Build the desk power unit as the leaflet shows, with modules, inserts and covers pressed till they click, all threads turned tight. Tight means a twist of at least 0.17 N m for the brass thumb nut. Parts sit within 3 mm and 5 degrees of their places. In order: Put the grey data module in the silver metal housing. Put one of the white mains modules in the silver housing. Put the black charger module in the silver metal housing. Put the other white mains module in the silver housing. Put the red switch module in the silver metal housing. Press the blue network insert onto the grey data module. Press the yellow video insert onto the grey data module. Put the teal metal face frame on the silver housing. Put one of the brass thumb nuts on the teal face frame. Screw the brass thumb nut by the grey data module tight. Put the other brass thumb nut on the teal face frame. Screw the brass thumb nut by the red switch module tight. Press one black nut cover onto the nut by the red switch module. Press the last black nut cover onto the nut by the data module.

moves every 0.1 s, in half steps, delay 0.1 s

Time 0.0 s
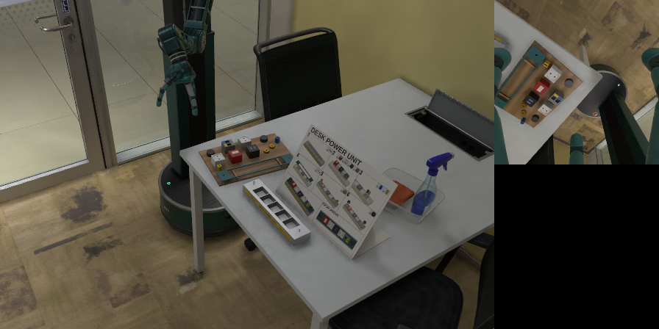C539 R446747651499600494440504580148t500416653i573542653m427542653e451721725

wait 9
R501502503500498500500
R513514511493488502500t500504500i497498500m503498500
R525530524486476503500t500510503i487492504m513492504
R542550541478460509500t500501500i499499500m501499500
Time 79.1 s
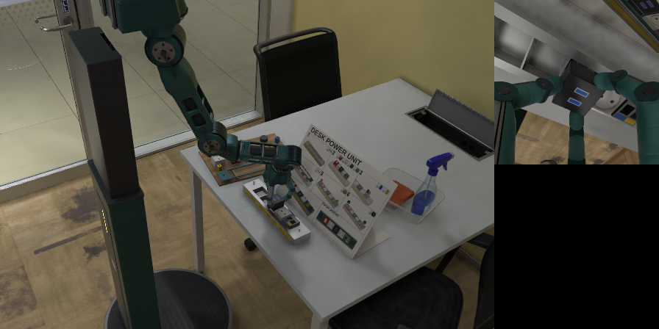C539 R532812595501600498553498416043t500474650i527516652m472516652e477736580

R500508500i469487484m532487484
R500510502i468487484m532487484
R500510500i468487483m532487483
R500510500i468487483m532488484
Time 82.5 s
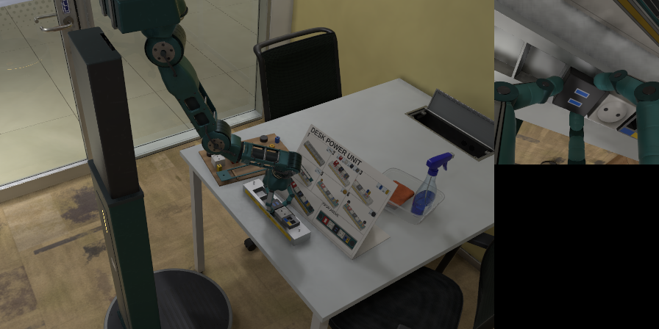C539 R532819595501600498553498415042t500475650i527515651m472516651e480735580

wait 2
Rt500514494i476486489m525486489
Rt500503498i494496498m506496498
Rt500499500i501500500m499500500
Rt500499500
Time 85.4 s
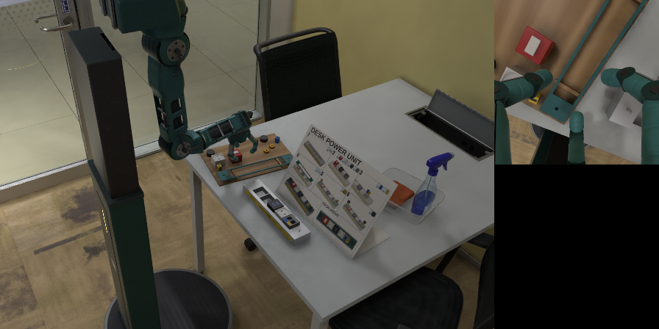C539 R498801653515596522545513411062t500461652i534520653m466520653e447742582

R411494558484504517500
R417504549485504515500
R438524535483502513500
R463542521484502511500
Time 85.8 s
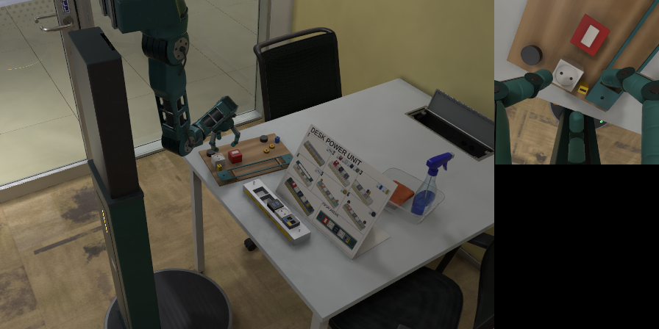C539 R480801664504599510541507409062t500461652i534520653m466520653e449742585

R484546511486500508500
R495538503491500504500
hold
R500504498
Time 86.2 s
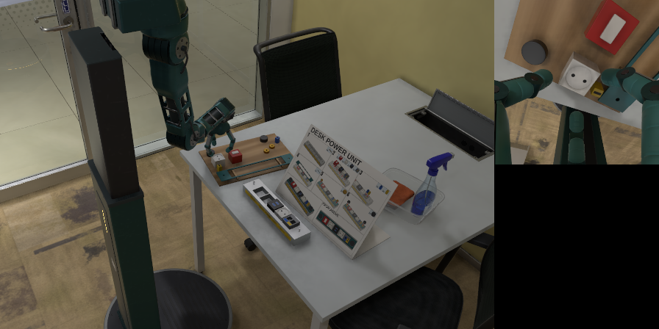C539 R477810665500600500540500408062t500461652i534520653m466520653e452741592

R500500498500500500500
hold
hold
R500508502
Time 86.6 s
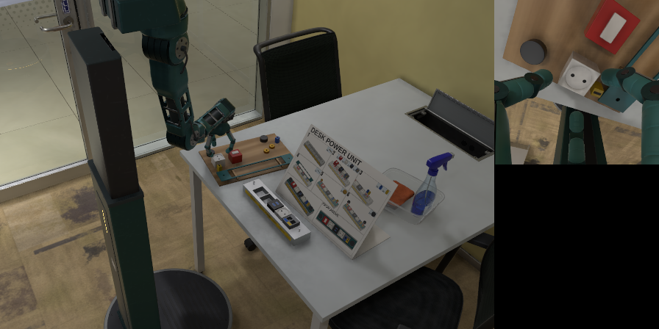C539 R477810665499600500540500408062t500461652i534520653m466520653e452741592

R502516502
R502526502
R500532500
R500532500
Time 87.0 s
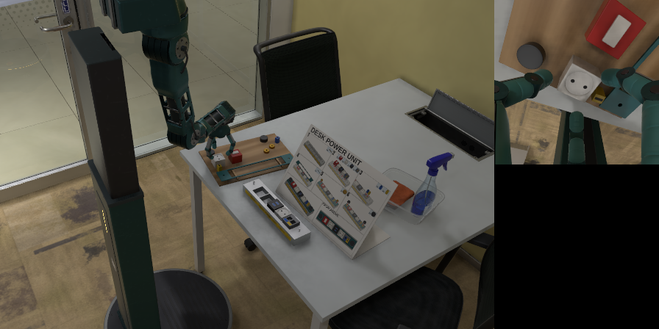C539 R477814666499600500540500408062t500461652i534520653m466520653e453741593

R500526500
R500518500
R500512500
hold
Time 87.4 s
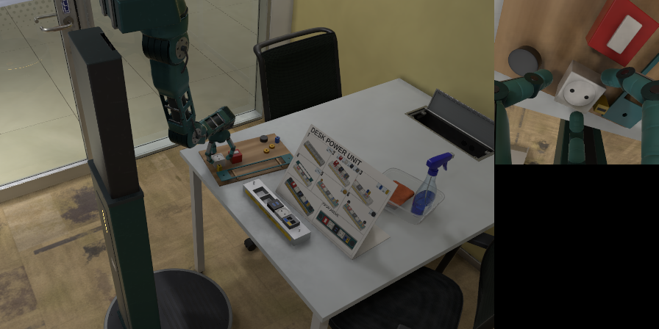C539 R477819666499600500540500408062t500461652i534520653m466520653e454741594

hold
hold
Rt500505501i495497500m506497500
Rt500511501i490494500m511494500
Rt500512500i489494500m511494500
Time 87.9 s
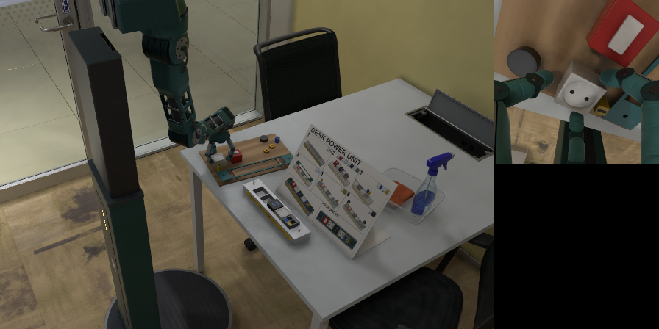C539 R477819666500600500540500408056t500464653i532519653m469518653e454741595

Rt500506499i495497499m504497499
Rt500503497i492495496m508495496
Rt500510495i481489491m519489491
Rt500518491i471484485m529483484
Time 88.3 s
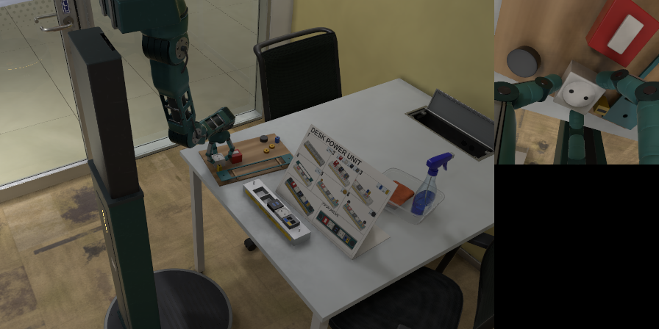C539 R477819666500600500540500408045t500473651i529517653m472516653e454741595

Rt500518492i471483484m530483483
Rt500516493
Ri471483484
Rt500515493
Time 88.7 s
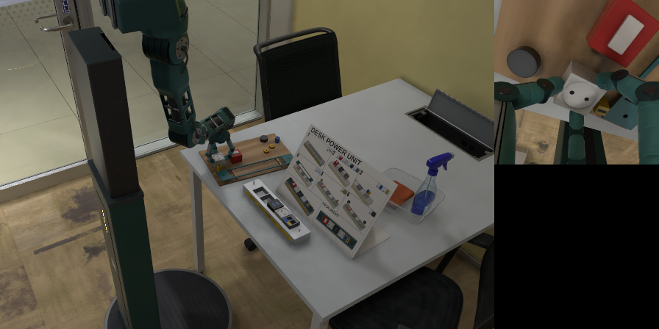C539 R477819666499600500540500408042t500476650i528516652m473516652e454741595

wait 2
R500494500
R500484500
R502466498
R505452497500500498500
R518442491505498497500
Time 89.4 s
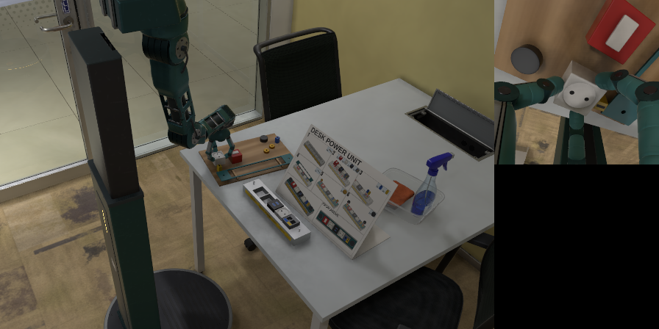C539 R477816666500600500540500408042t500476650i528516652m473516652e453741594

R535444478509498494500
R559458460517496487500
R578474444522496482500i470484484m530484484
R586482433521496477500i470484484m530484484
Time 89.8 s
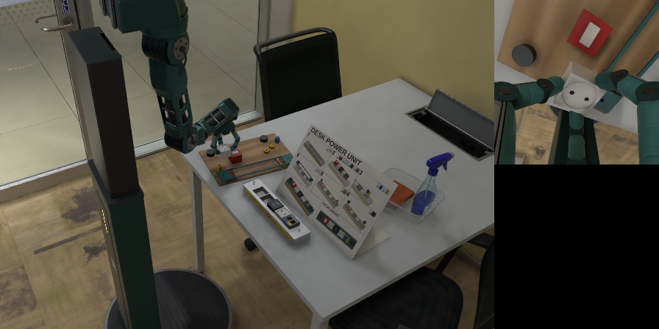C539 R484805661505600508542505409042t500476650i528516652m473516652e451742587

R585484427517496475500i470484484m530484484
R580484422509496475500i470484485m530484484
R577484417502496480500i470485485m530485484
R570486414492496486500i470485485m530485484
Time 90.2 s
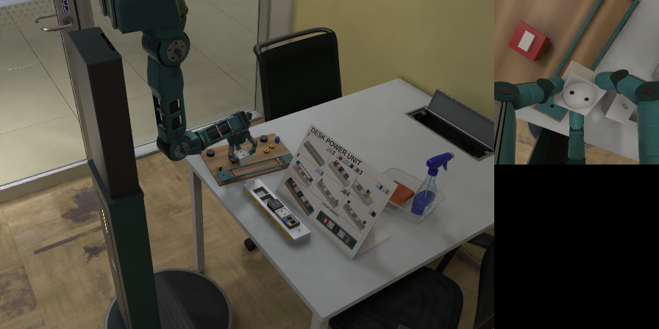C539 R503801646521596521546510412042t500476650i528516652m473516652e445742580

R566484409485496493500i470485485m530485484
R561484406481496502500i470485485m530485484
R554484400477496512500i470485484m530485484
R546488401478496520500i470485484m530485484
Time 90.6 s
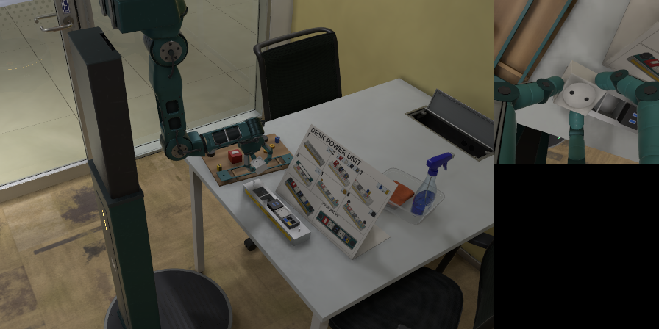C539 R517797627525596515549501413042t500476650i528516652m473516652e449742581

R539496406479496523500t500514494i470485484m531485484
R526520428483496523500i470485485m531485484
R515544456488498522500i470485485m531485484
R506550481492498519500i470485485m531485484
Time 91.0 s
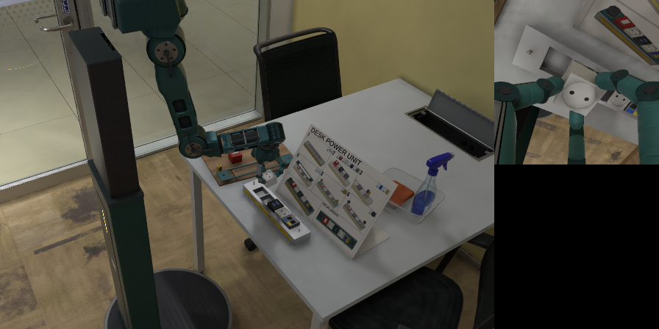C539 R524798608510599504552498415042t500476650i528516652m473516652e462741582

R501542494493500513500i470485485m531485484
R500524500i470485484m531485484
R500508500i469485484m531486484
Ri469486484m531486484
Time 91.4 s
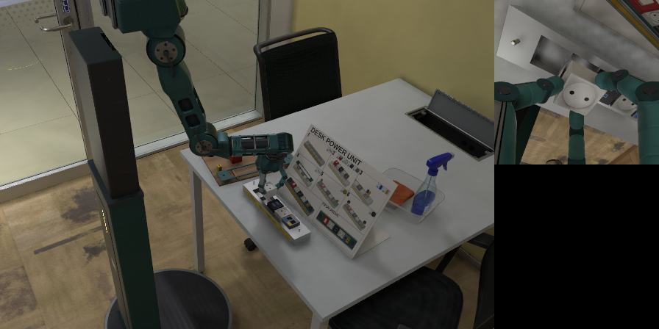C539 R525806605500600499553499415042t500476650i528516652m473516652e469739583

Ri469486484m531486484
Ri469486484m531486484
R500506500i469486484m531486484
R502512500i469486484m531486484
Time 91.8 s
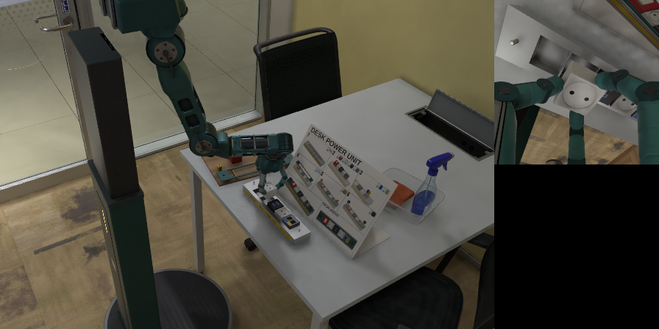C539 R525806605501600499553499415042t500476650i528516652m473516652e469739583

R502518500i469486484m531486484
R502520500i469486484m531486484
R500518500i469486484m531486484
R500514500i469486484m531486484
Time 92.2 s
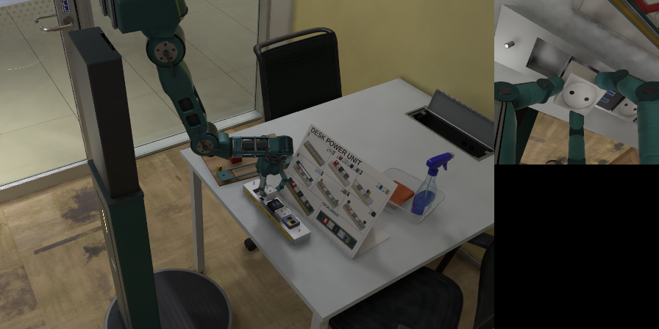C539 R525810605501600499553499415042t500476650i528516652m473516652e470739583

Ri469486484m531486484
Ri469486484m531486484
Ri469486484m532486484
Ri469486484m532487484
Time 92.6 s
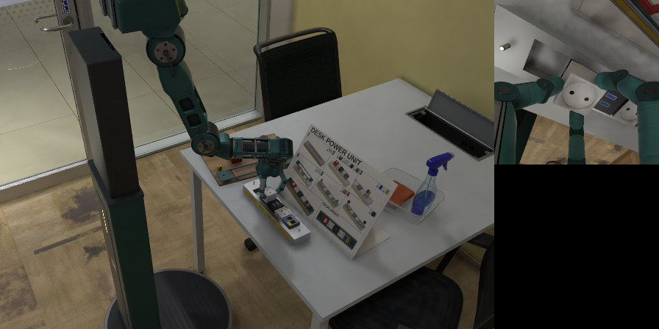C539 R525812605501600499553499415042t500476650i528516652m473516652e470739583

R500500500498500500500i469486484m532487484
R500502502i469487484m532487483
R498504502i469487484m532487483
R498506500i469487484m532487483
R498508500i469487484m532487484
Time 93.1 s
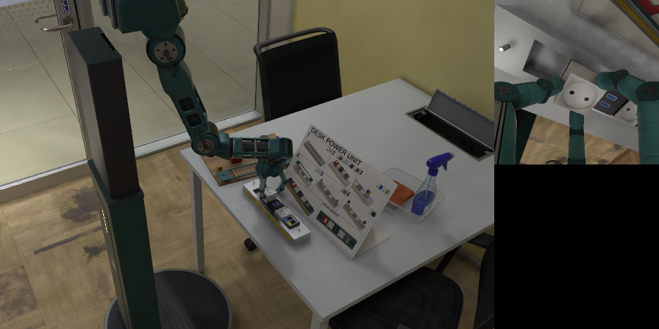C539 R525812605501600498552498415042t500476650i528516652m473516652e470739583

R500510500i468487484m532487484
R500510500i468487484m532487483
R500512502i469487484m532487483
R502510502i468487484m532487483
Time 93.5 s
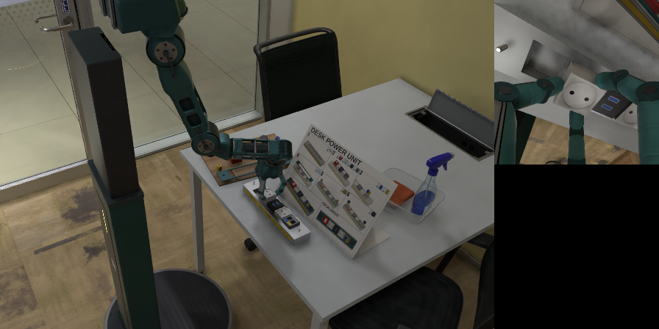C539 R525814605501600498553498415042t500476650i528516652m473516652e471738583

R500510502i468487484m532487483
R500512502i468487484m532487484
Rt500513495i468487484m531487484
Ri468487484m532487484
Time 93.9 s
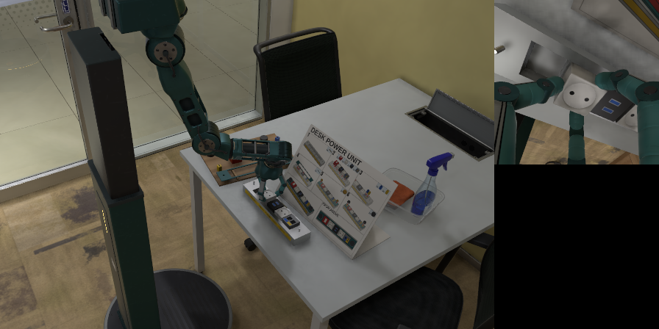C539 R525816605501600498552498415042t500476650i528516652m473516652e471738583

Ri468487484m532487484
R500502500i468487484m532487484
Rt500516492i465485480m536485480
R500506502t500519491i462483478m538483478
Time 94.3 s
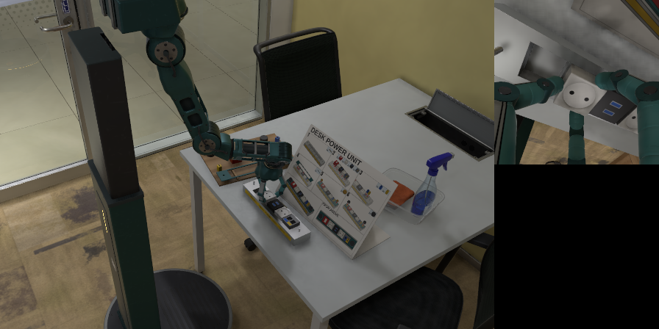C539 R525816605501600498553498415042t500475650i528516652m473516652e471738584

R500510502i462483477m538483477
R500512502i462483477m539483477
R500516500i462483477m539483476
R502518502i462483478m539483477
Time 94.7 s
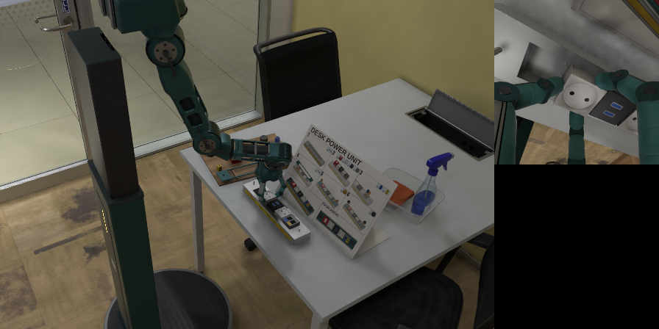C539 R525817605501600498553498415041t500476650i527516651m473516652e472738584

R502520502500502500500i462483478m538484478
R500524502t500521490i465480480
R500524500
hold
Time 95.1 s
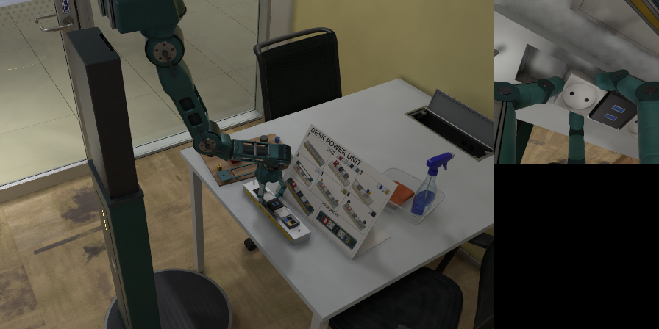C539 R525819605501600498552498414041t500476650i527516651m473516651e472738584

hold
R504502501
hold
hold
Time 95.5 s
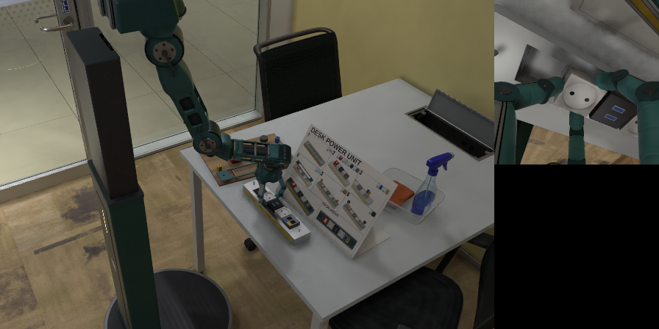C539 R525819605501600498552497415041t500476650i528516652m473516651e472738584

hold
R500500500
hold
hold
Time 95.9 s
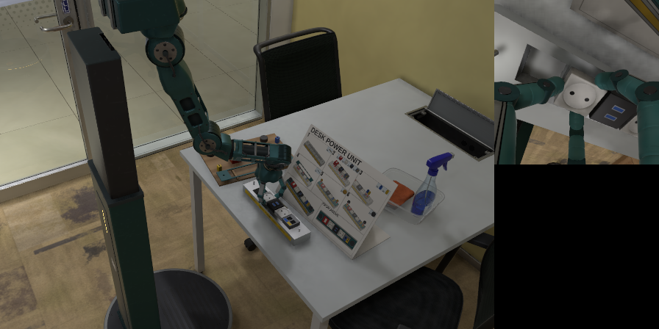C539 R525819605501600498552498414041t500476650i528516652m473516651e472738584

hold
R500500500
hold
hold
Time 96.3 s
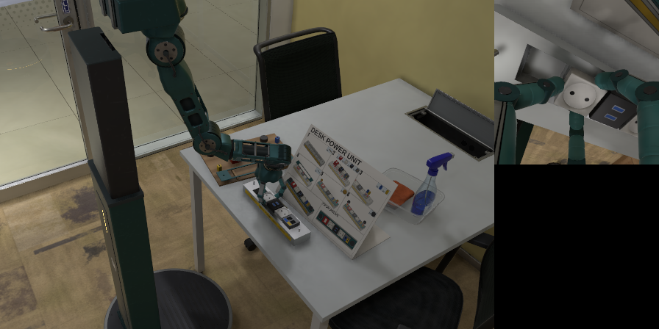C539 R525819605501600498552498415041t500476650i528516652m473516651e472738584

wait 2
Rt500512495i479488491m521488491
Rt500501500i498499500m502499500
Rt500499500i501500500m499500500
Rt500499500i501500500m499500500
Rt500498500i501500500m499500500
Rt500498500i501501500m499501500
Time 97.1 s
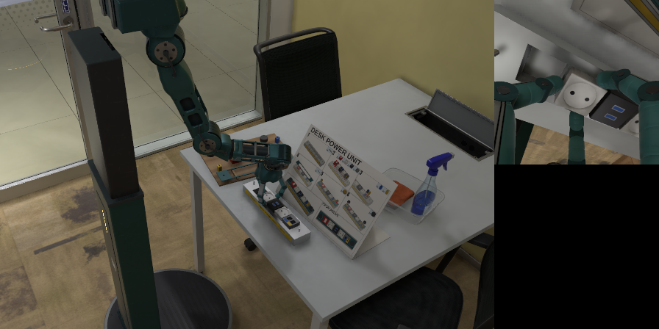C539 R525818605501600498552498415047t500473650i530517652m470517652e472738584

Rt500497500i502501500m498501500
Rt500498500
Rt500499500
Ri502501500
R500500500m499501500
R500498500
R501484504
R500458508500500498500t500496501i499499500m501500500
R499442524503500493500t500491501i501501500m498501500
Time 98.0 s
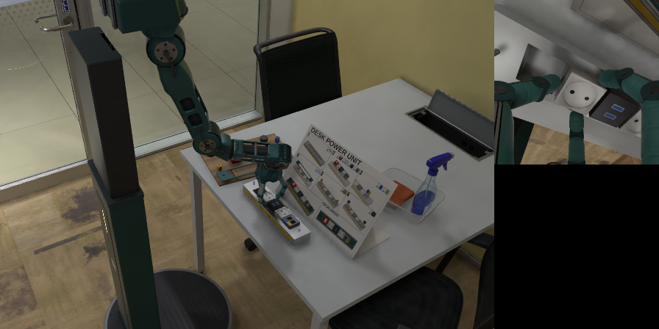C539 R525817606501600498552498415052t500471650i532519652m468518652e471738584

R494448552509502483500t500491501
R489462579517504477500t500494501
R481476600523504474500t500497501
R473484609525504476500
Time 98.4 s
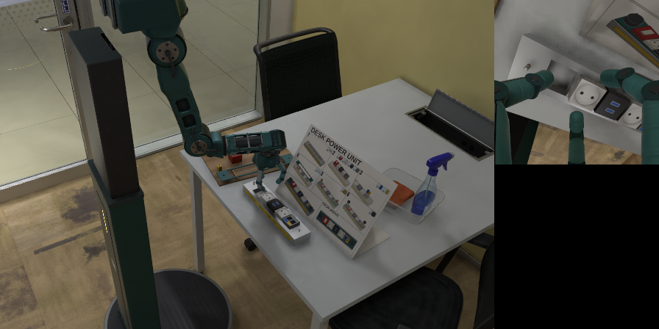C539 R524807616512599504550498414060t500462652i533519652m467519652e462741584

R467486610523504484500
R461486609522504494500
R455486605516504503500
R448488602508504512500
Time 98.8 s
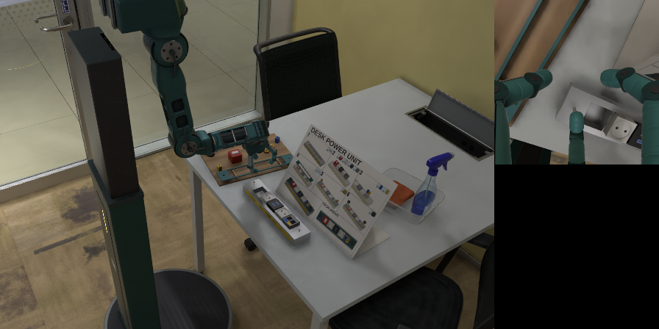C539 R518803639524595519548506412061t500461652i533519652m467519652e454742584

R442488601499504518500
R436490598492504521500
R431490593486504522500
R436504577482504519500
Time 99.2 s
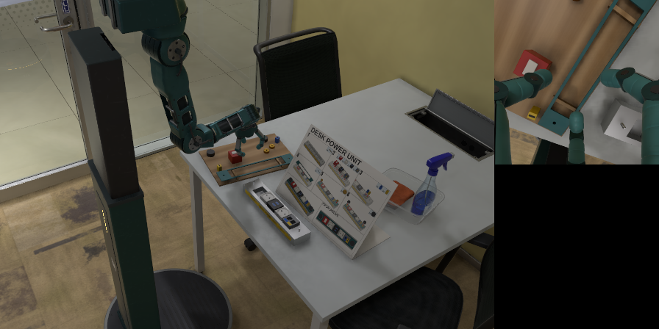C539 R505801660514597518544510411061t500461652i534519652m467519652e456741590

R450526558481502517500
R469542535483502513500
R487544516488502510500
R498534502493500505500
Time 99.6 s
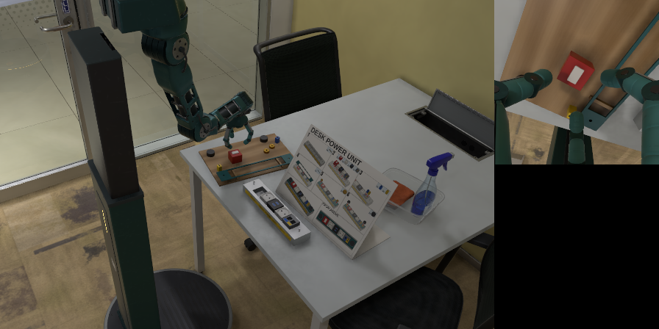C539 R494805673502600504541503409061t500461652i534519652m467519652e461738602

R500518498
R500504498500500500500
hold
hold
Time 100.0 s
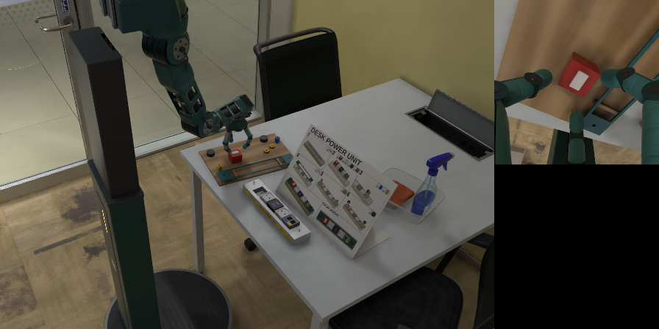C539 R494810673500600500541500409061t500461652i534519652m467519652e463737605

R500508500
R500516500
R500526502
R500532502
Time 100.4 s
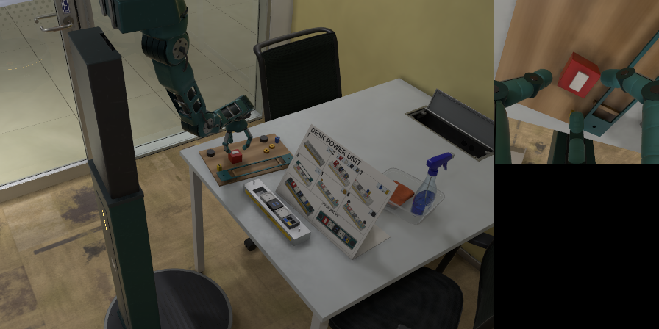C539 R494812673500600500541500409061t500461652i534519652m467519652e463737605

R500532500
R500526498
R500518500
R500510500
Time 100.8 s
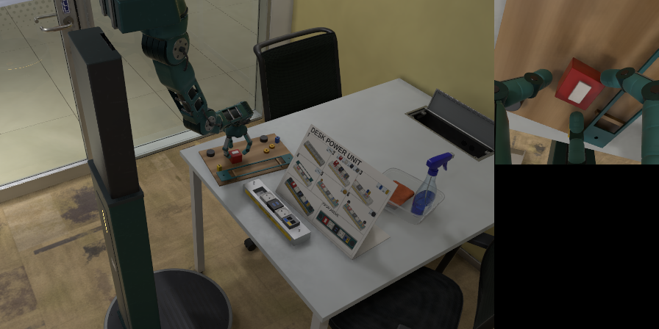C539 R494818673500600500541500409061t500461652i534519652m467519652e465736607

R500504500
R500502500
hold
Rt500502500i498499500m502499500
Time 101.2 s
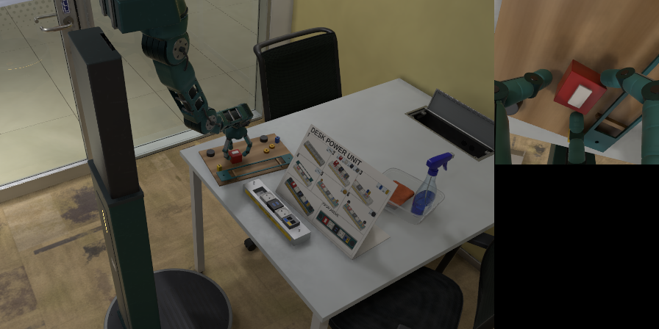C539 R494819673500600500541500409061t500461652i534519652m467519652e465735607

Rt500508500i493496500m507496500
Rt500512500i490494500m510494500
Rt500512500i490494500m510494500
Rt500500499i498499499m502499499
Rt500504497i489493495m511493495
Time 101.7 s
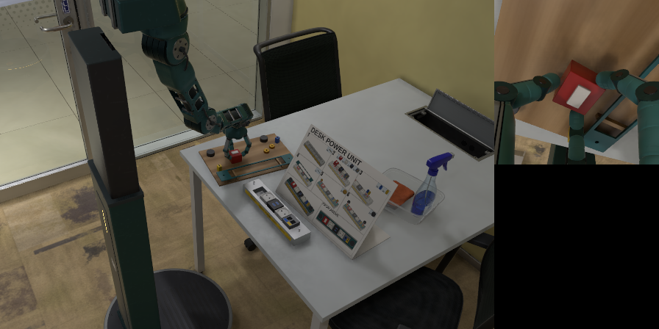C539 R494819673500600500541500409046t500472652i529517653m471517653e465735607

Rt500513494i478487489m522487489
Rt500519491i471483484m529483484
Rt500517493
Rt500515493
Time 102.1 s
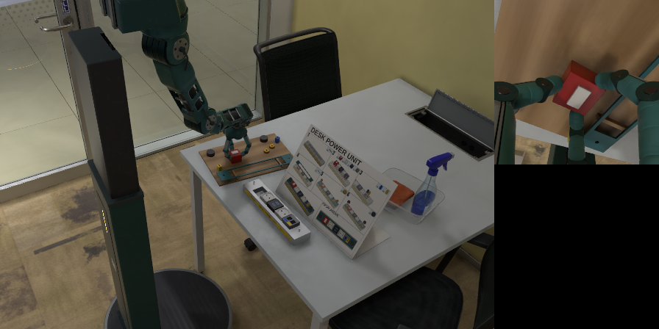C539 R494820673500600500541500409043t500475650i528516652m472516652e465735607

hold
hold
R502494500
R502484500
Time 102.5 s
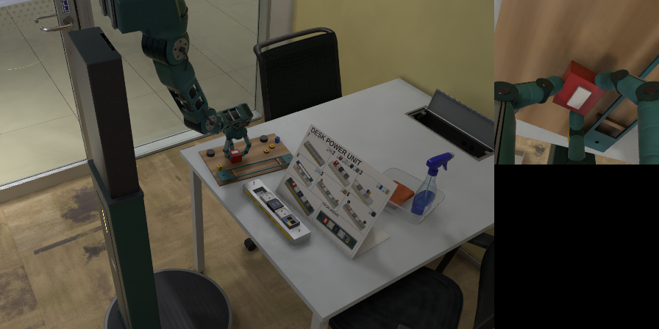C539 R494819673500600500541500409043t500475650i528516652m472516652e465735607

R500468500
R502454498
R511444486503500496500
R522444470507500493500
